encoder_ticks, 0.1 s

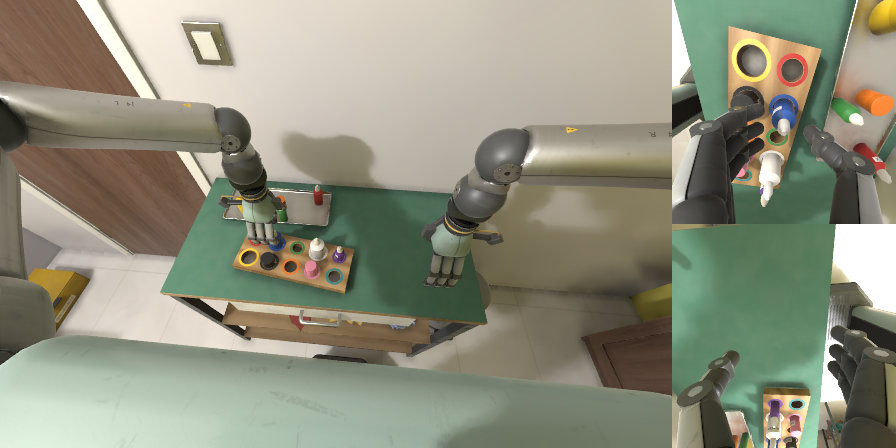R joints 104 45 -116 125 -72 -1 -12, 415 -205 941, -1 0 -100, -100 0 1, 105, tips 0 -62 145, 23 60 147, 0 60 147, -23 60 147. L joints 100 42 -118 110 -67 0 -25, 483 219 910, 0 -2 -100, 100 -1 0, 46, tips 0 32 145, 23 -31 147, 0 -31 147, -23 -30 146. Torso joints 779. Base. Head 5 56. Camera 126 6 1494, 55 5 -83, 9 -100 0
3227,2555,732,3473,1234,2042,1915,105,0,-62,145,23,60,147,0,60,147,-23,60,147,3190,2527,704,3300,1290,2053,1767,46,0,32,145,23,-31,147,0,-31,147,-23,-30,146,779,0,0,2048,2106,2685

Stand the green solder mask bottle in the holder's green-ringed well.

3229,2555,733,3473,1232,2045,1915,106,0,-62,145,23,60,147,0,60,147,-23,60,147,3218,2518,698,3288,1286,2082,1748,45,0,33,145,23,-30,147,0,-30,147,-23,-31,146,777,0,0,2048,2105,2685
